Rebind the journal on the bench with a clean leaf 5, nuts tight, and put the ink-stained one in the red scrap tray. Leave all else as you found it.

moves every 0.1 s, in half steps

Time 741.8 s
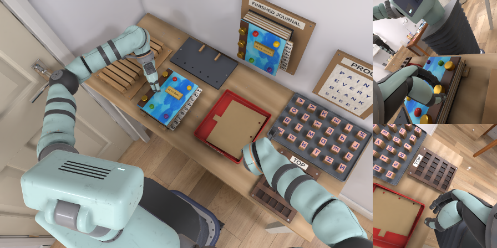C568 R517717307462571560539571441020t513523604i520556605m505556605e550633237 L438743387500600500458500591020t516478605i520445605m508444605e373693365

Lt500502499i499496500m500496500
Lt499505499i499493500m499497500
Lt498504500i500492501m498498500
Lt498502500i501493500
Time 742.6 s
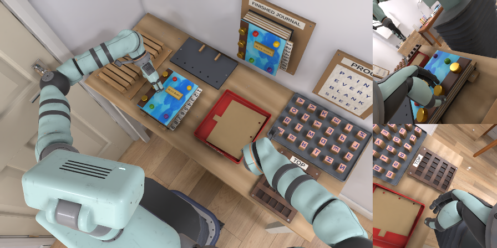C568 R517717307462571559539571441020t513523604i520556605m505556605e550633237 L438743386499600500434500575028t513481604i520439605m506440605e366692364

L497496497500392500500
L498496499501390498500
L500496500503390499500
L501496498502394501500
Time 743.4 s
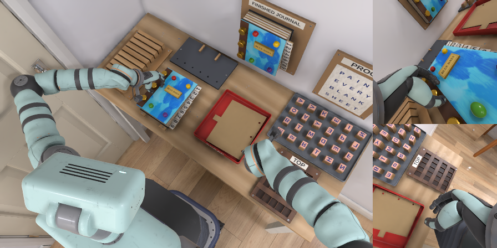C568 R518717306462570560538571441020t513523604i520556605m505556605e550633237 L439742384500600498433499426030t513481604i520441605m510435606e349683357

L488498513502388501500m494512497
L486502510502388501500t499496500i500504500m495509498
L485506508501388503500m495508499
L488508505502428501500i500503501m496506500
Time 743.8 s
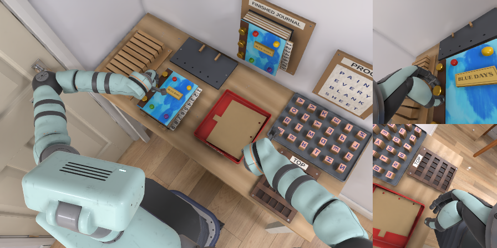C568 R517717307462571559539571441020t513523604i520556605m505556605e550633238 L438742386501600499505499400021t511478604i520445605m506443605e362689363

L496498501502516501500t502497500i500503500m499499500
L499494496499582502500t501496499m500502499e438484478
L497496495502606501500t502479493i499509497m500510496
L499496497503610499500t504467485i498516493m499517493
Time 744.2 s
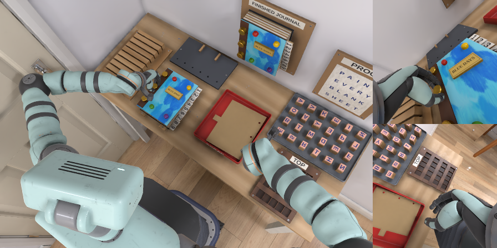C568 R517717307462571560539571441020t513523604i520556605m505556605e550633237 L438742386500600499459499409017t513475604i520446605m505444605e354687359

L498496499500608500500t504467483i497519492m499517492
L500496500498606499500t504468484i497519492m499518492
L500496500499602497500t503470486i497517493m500517493
L499496502501600498500t503472487i498516494m500515494
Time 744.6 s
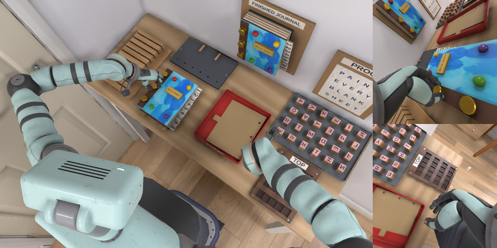C568 R517717307462571560539571441020t513523604i520556605m505556605e550633237 L437742386498600499403498475015t513474604i520448605m505446605e348682356

L501496503501604498500t502475489i498513495m500513495
L502496501499608497500t501479492i498510497m499510496
L503496499499610497500t500482494i498508498m500508497
L503496499501610498500t499486495i498507498m500507497
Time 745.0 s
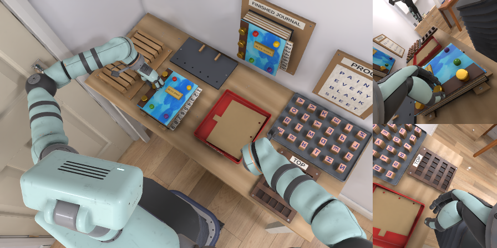C568 R517717307462571560539571441020t513523604i520556605m505556605e550633237 L437742386499600500415499553014t517474604i520447605m504446605e357689361

L503496499501610498500t496488497m501505498
L503496499500602500500t493491497i499507498
L503496499500562500500t490490497
Lt488491497
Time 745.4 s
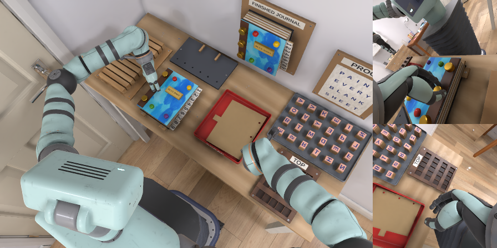C568 R517717307462571560539571441020t513523604i520556605m505556605e550633237 L437742386500600500457500591013t520473604i520448605m505447604e372692365

hold
L503496499t489489496i499505498
Lt494492498i499504499m500504499
Lt498498500i500501500m500501500
Lt501500500i500499500m500499500
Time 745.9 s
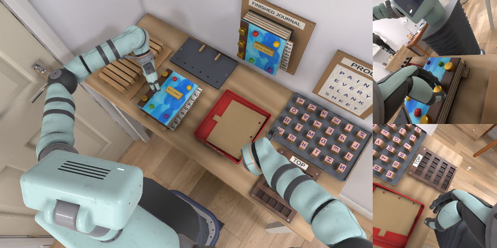C568 R517717307462571560539571441020t513523604i520556605m505556605e550633237 L437742386499600500458500591015t518475604i520447605m505446605e373692366

Lt500501500i500499500m500499500
Lt499501500i500498500m500498500
Lt499502500i500498500m500497500
Lt499503500i500497500m500497500
hold
